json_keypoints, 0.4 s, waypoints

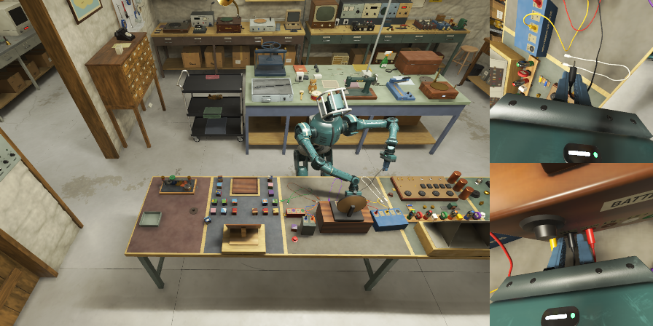R 618 0 854, 56 -14 -82, -27 -96 -1, 22. L 483 297 1054, 40 -18 -90, -91 0 -41, 11. Base. Camera 1551 -1059 2500, -69 16 -71, 25 97 -2
{"right": {"points": [550.6, 17.2, 952.4, 623.2, 20.4, 854.6, 611.9, -20.5, 854.1]}, "left": {"points": [434.7, 317.7, 1161.5, 468.2, 296.6, 1047.1, 496.9, 296.6, 1059.9]}, "base": [0.0, 0.0, 0.000]}

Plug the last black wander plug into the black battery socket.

{"right": {"points": [508.2, 26.7, 1017.2, 580.8, 29.8, 919.4, 569.5, -11.1, 918.9]}, "left": {"points": [483.3, 302.1, 1139.3, 530.5, 298.7, 1028.6, 546.9, 291.5, 1037.6]}, "base": [-0.1, 0.0, 0.000]}
